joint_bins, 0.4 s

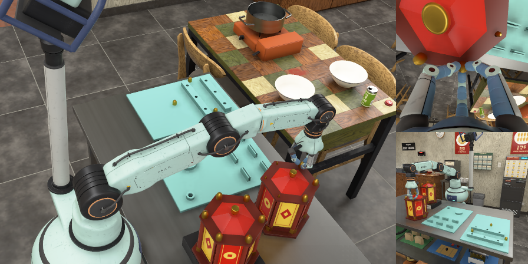R joints 5 61 29 0 83 -76, 696 -59 1033, 2 0 -100, 33 94 1, 11, tips 0 -12 145, 11 9 145, -12 7 145. Torso joints 313. Base. Camera -205 -809 2186, 38 62 -69, 89 -46 8

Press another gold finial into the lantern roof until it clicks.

128 125 126 128 132 128 29 128 128 128 128 128 128 128 128 128 128 128 128 128
